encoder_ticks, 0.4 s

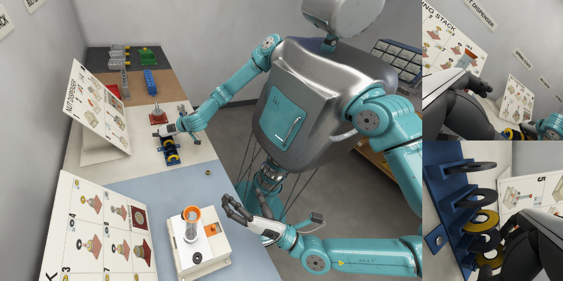R joints 39 17 -50 90 -21 -97 25, 535 -235 36, 0 -70 -71, 100 -1 1, 27, tips 17 18 107, 16 77 108, 6 44 70. L joints -1 68 -31 106 17 38 112, 394 223 155, 3 -100 -6, -98 -2 -21, 96, tips 15 12 123, 21 -106 124, 4 -106 125. Torso joints 346. Base. Camera 631 441 641, -32 -65 -69, -93 36 10
2493,2237,1475,3075,1813,943,2327,27,17,18,107,16,77,108,6,44,70,2040,2825,1695,3256,2242,2478,3323,96,15,12,123,21,-106,124,4,-106,125,346,0,0,2048

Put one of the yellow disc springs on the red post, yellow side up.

2498,2263,1545,3165,1886,917,2292,12,16,22,106,17,71,107,6,44,66,2040,2825,1695,3256,2242,2477,3323,96,15,12,123,21,-106,124,4,-106,125,346,0,0,2048
